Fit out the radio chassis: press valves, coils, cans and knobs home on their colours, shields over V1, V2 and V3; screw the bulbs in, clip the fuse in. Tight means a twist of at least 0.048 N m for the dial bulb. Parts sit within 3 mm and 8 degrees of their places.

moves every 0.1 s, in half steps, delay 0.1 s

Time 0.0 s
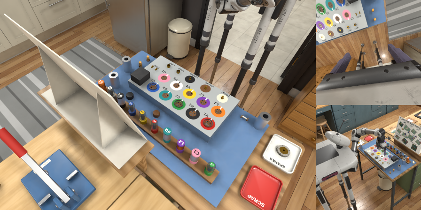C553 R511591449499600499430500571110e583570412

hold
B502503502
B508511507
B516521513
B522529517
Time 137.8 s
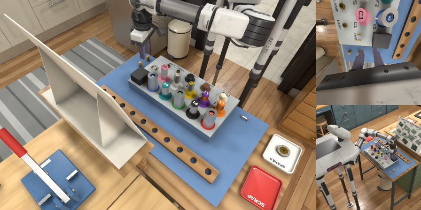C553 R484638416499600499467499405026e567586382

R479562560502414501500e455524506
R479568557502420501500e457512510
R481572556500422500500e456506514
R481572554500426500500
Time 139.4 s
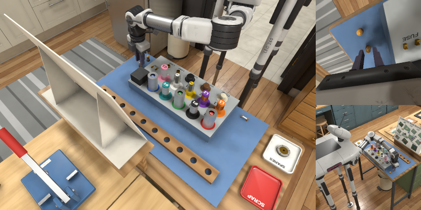C553 R476668437499600499562500422026e548593386

R500516500
hold
hold
R500500500500500500483
hold
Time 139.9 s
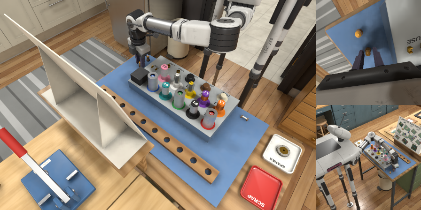C553 R476670437499600499562500422026e548594386

hold
hold
hold
hold
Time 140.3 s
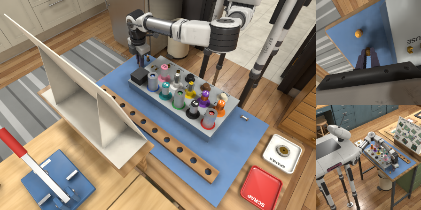C553 R476670437499600499562500422013e548594386

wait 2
R500484500
R502464497500498500500
R515438491500484500500
R533424483500466500500e545478487
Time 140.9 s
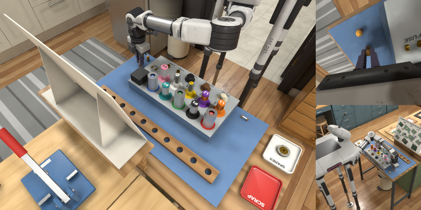C553 R477665437499600499564500423013e550590386

R558434471500444500500e567490476
R578460459501424498500e586506468
R588482452501412498500e599510468
R591494452501408498500e607498477
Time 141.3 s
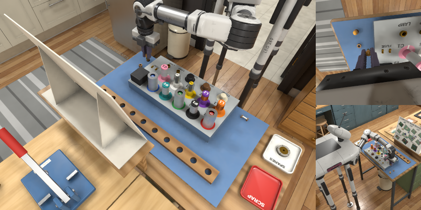C553 R487654431499600499587501451013e562589382

R591500452500406500500e615482488
R591500452500406500500
R588500452501412498500
R580500459501420498500e599510503
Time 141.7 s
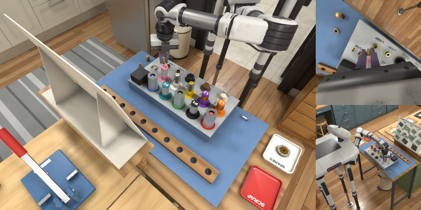C553 R509653420498600499597502525013e592586380

R559500470501440498500e572526498
R536502480501462498500e544516502
R516500489498482499500
hold
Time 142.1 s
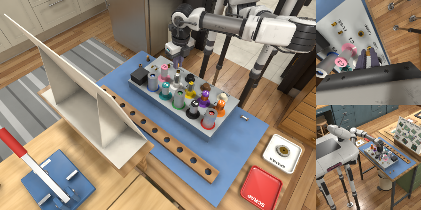C553 R520653414499600500580501560013e603589380

R500500500500500500500
hold
hold
R500508500
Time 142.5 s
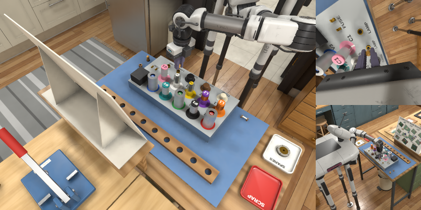C553 R521653414499600500580501561013e603589380

R500514500
R500516500
R500512500
R500508500
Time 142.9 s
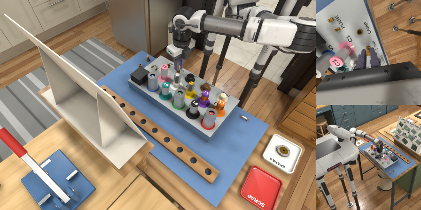C553 R521656414499600500580501560013e603590380

hold
hold
hold
R500502500
R500506500498504499500
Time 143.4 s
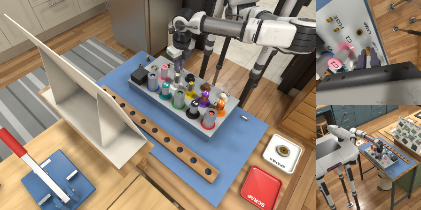C553 R521656414499600500580501560013e603590380

R500504500498528499500
R500504500500556500500
R500504500500582500500
R500504500500602500500
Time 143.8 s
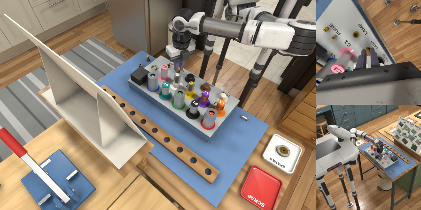C553 R521657414500600499596501529013e602593379

R500504500500610500500e500544487
R500504500502612501500
R502504501500612500500
R502502501500612500500
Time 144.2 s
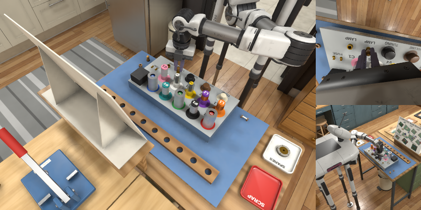C553 R521657414499600499587500451013e602600377

R502502501501612498500
R502502501501612498500
R502502501501612498500e492538494
R502502501501612498500
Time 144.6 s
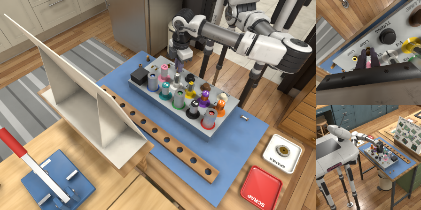C553 R520657414499600499525499403013e601607375

R502502501501612498500
R502502501501612498500
R502502501501612498500e503496500
R502502501501610498500
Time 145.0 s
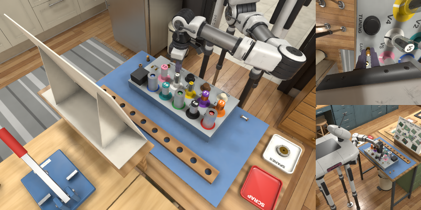C553 R520657414499600499447499415013e600611375

R502502501501610498500
R502502501501612498500e497520498
R502502501501612498500e502490501
R502502501500610500500e506482502
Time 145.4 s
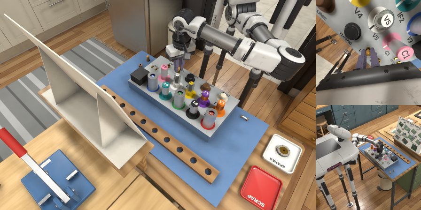C553 R520657414499600499405499470013e600612375

R502502501500610500500
R502502501501612498500
R502502501500612497500e497494500
R502502501500610497500e500488500
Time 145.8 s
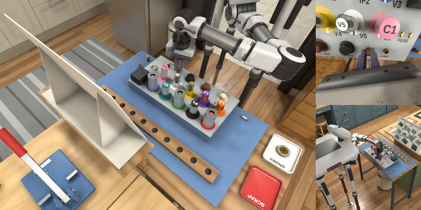C553 R520657414499600499418500557013e600611375

R502502501500610500500
R502502501501612498500
R502500501501612498500
R502500501500604500500
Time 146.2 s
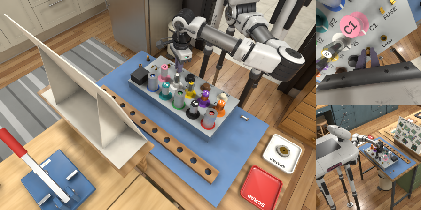C553 R520657414499600499484501599013e599614375

R502500501500566500500
hold
hold
hold
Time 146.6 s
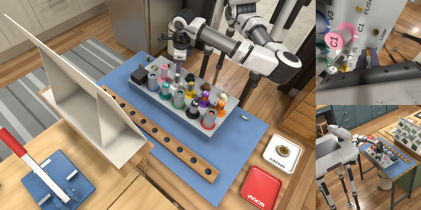C553 R521657414499600499514501599013e599616374

R502500501500500500510
R502500501500500500508
hold
hold
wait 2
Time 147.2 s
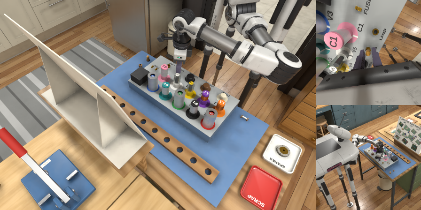C553 R521657414499600499514501599021e599616374

R500500500500484500500
R500500500500458500500
R500500500500430500500
R500500500500406500500
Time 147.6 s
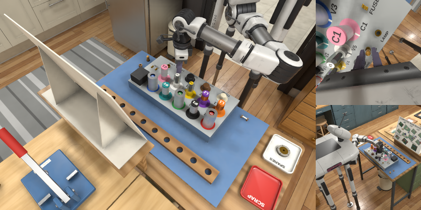C553 R521657414499600499494501600021e599615375

R498500499500394500500
R498500499500390500500
R500500500500390500500
R500500500500388500500
